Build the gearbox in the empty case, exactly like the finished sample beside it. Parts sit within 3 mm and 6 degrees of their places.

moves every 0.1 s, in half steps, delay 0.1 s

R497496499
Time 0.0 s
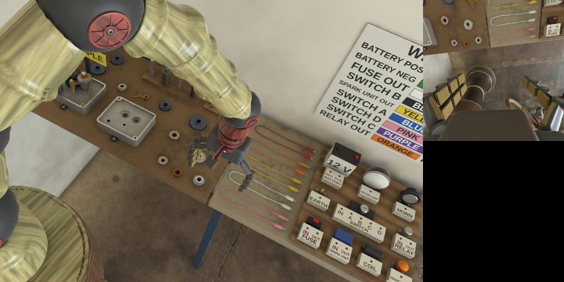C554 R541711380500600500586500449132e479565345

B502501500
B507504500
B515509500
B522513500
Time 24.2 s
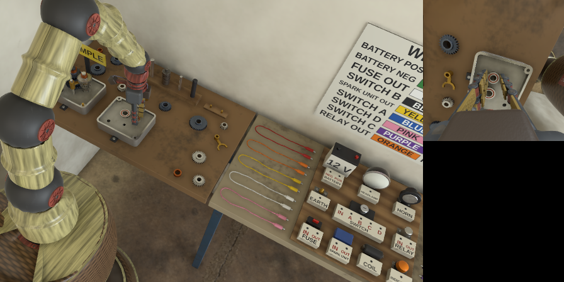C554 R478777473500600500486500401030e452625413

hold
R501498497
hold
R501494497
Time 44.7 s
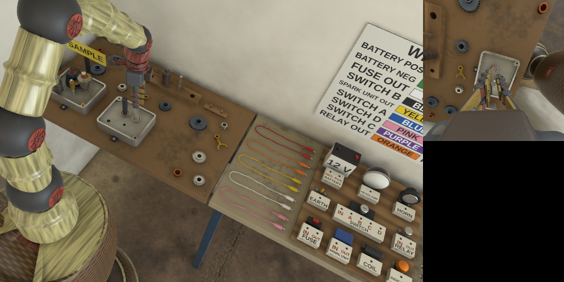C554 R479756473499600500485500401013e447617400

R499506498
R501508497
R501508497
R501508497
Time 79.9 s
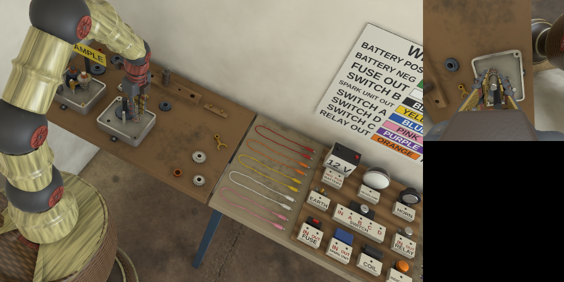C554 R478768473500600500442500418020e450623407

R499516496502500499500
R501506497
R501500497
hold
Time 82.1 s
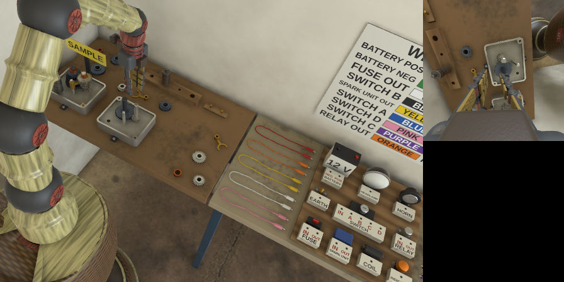C554 R473750487500600500442500418034e445619405

R466512603
R466518603502498499500
R466522603
R463526602
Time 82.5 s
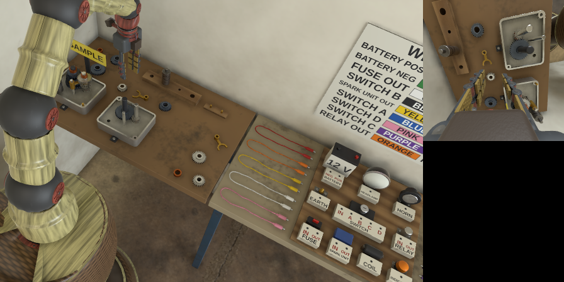C554 R465754512500600500444500417043e445629425

R460528598503498501500
R452530595
R443532587502498499500
R433538576502498499500
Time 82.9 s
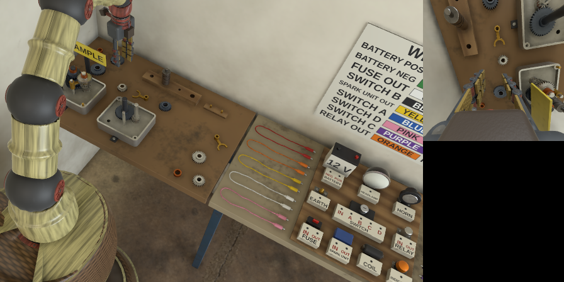C554 R456761532500600499445499417043e442641441

R422544557
R417546529503498501500
R415542500
R430532482
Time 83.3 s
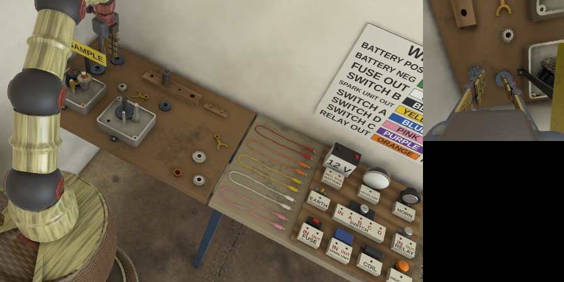C554 R441770540500600499446499416043e436648448

R452520478
R477510483
R492502490
hold
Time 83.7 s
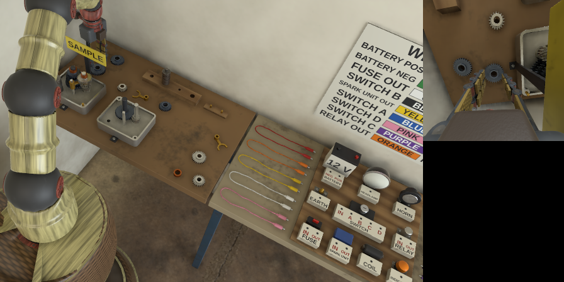C554 R432774537500600500446500416043e431649448

hold
hold
R501504497
R501512497
R499524496
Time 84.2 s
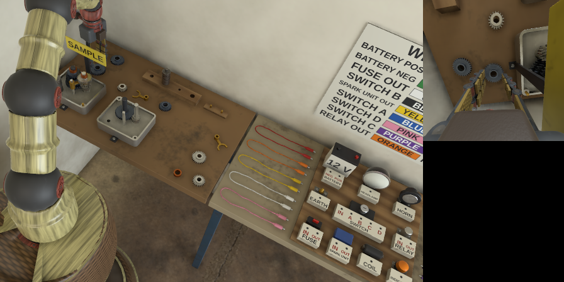C554 R432775537500600500446500416043e431649448

R499530498
R499528496
R501518497
R501506497
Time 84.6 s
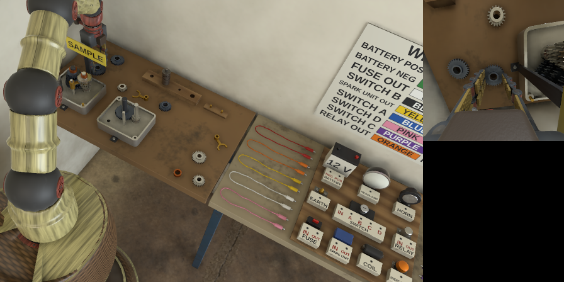C554 R432781537500600500446500416043e431652450

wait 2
R501496497500500500460
R501496497500500500460
R501496497500500500460
hold
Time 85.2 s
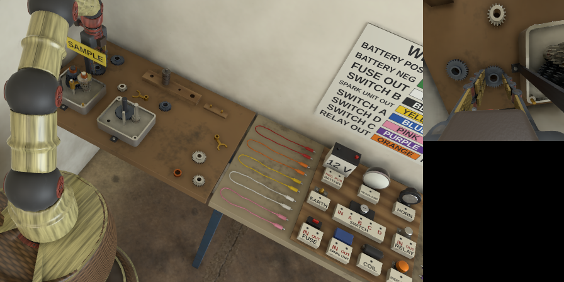C554 R432782537500600500446500416043e431652450

hold
R499496496500500500461
hold
hold
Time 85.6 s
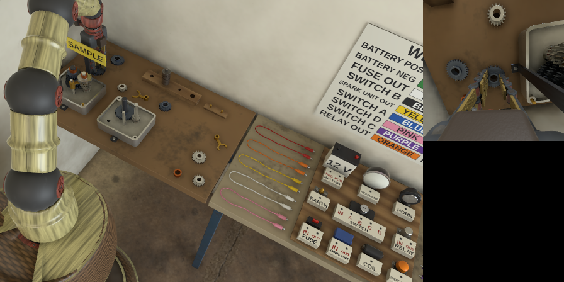C554 R432782537500600500446500416026e431652450

R501496497
hold
hold
hold
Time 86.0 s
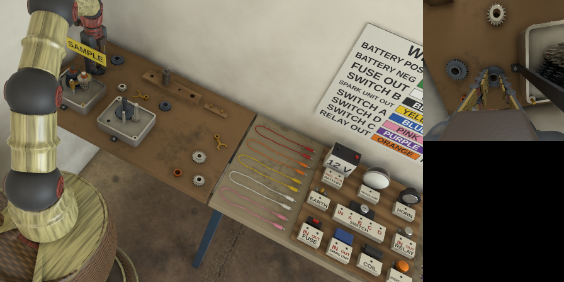C554 R432782537500600500446500416025e431652450

R507488502
R517476507
R538454512
R558436514
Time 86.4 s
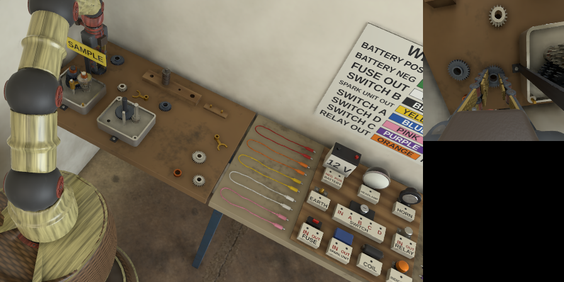C554 R434780538500600500446500416025e433652450

R570422506
R574420487
R569422461
R563426438
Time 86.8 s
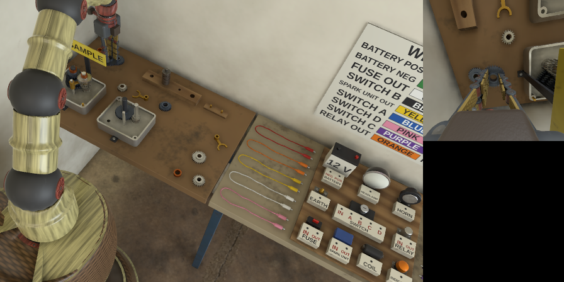C554 R448765538500600500446500416025e440644444

R552436418500498500500
R542446407500496500500
R533456400497494499500
R527460395497492499500
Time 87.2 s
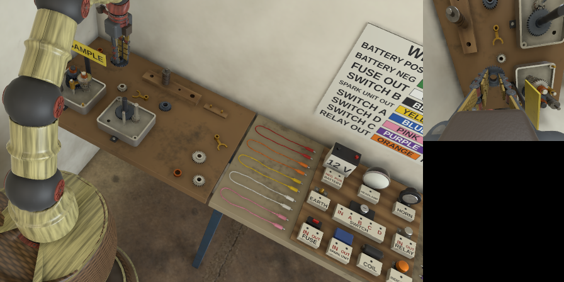C554 R458754524499600501447501415025e442634432

R523466390497490499500
R521468389498490501500
R520472387498490501500
R521480389498490501500
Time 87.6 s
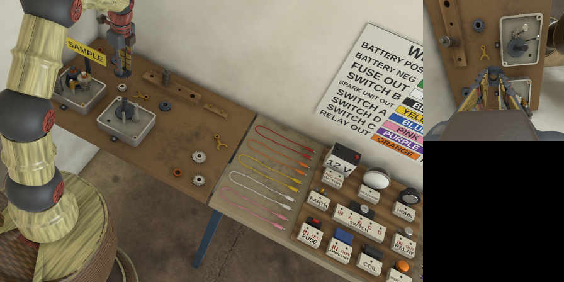C554 R463747500500600501453501412025e442620410

R521494395497490499500
R519510409497492499500
R511520441
R506522468498498501500
